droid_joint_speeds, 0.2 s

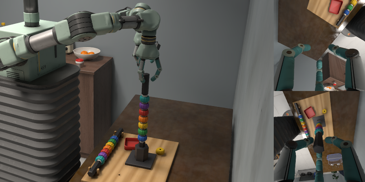R joints 116 -4 -109 57 -92 107 -121, 550 60 420, 0 0 -100, 81 -59 0, 37, tips 0 -26 146, 23 13 146, -23 13 146. L joints 106 58 -84 114 -136 141 -112, 433 335 407, 6 14 -99, -40 -90 -15, 57, tips 0 37 147, 32 -18 147, -32 -18 147. Torso joints 430. Base. Camera 1036 -1240 925, -35 86 -38, 92 39 5

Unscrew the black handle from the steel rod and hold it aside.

[-0.01, 0.01, 0.01, 0.03, -0.01, 0.00, 2.21, 0.74, 0.000, 0.000, 0.000, 0.000, 0.000, 0.000, 0.000, 0.000, 0.000, 0.00, 0.00, 0.00, 0.00, 0.00, 0.00, 0.00, 0.59, 0.000, 0.000, 0.000, 0.000, 0.000, 0.000, 0.000, 0.000, 0.000, 0.000, 0.000, 0.000, 0.00]
